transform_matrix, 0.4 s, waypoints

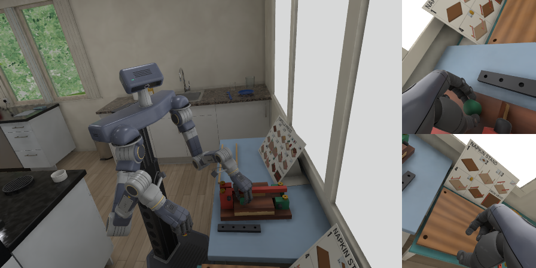R 414 -360 242, 0 0 -100, 99 17 0, 18, tips 15 24 125, 16 69 125, 7 44 74, -10 40 66, -22 39 59. L 505 5 97, 0 0 -100, -95 31 0, 22, tips 14 -28 125, 24 -66 125, 6 -66 126, -10 -40 65, -21 -39 59. Base. Camera 820 -789 887, -48 76 -43, 87 47 -13
right matrix: -0.172 0.985 -0.001 0.414 0.985 0.172 -0.003 -0.360 -0.002 -0.001 -1.000 0.242; gripper: 0.018; thumb: 0.015 0.024 0.125; index: 0.016 0.069 0.125; middle: 0.007 0.044 0.074; ring: -0.010 0.040 0.066; little: -0.022 0.039 0.059
left matrix: -0.312 -0.950 -0.001 0.505 -0.950 0.312 -0.004 0.005 0.005 0.000 -1.000 0.097; gripper: 0.022; thumb: 0.014 -0.028 0.125; index: 0.024 -0.066 0.125; middle: 0.006 -0.066 0.126; ring: -0.010 -0.040 0.065; little: -0.021 -0.039 0.059
base: 0.000 0.000 0.000

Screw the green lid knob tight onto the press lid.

right matrix: -0.172 0.985 0.000 0.414 0.985 0.172 -0.003 -0.360 -0.003 -0.001 -1.000 0.242; thumb: 0.015 0.023 0.125; little: -0.021 0.039 0.059
left matrix: -0.580 -0.814 -0.005 0.506 -0.814 0.580 0.006 0.005 -0.002 0.007 -1.000 0.096; gripper: 0.007; thumb: 0.017 -0.035 0.123; index: 0.023 -0.064 0.124; middle: 0.007 -0.062 0.124; ring: -0.010 -0.040 0.063; little: -0.020 -0.039 0.057
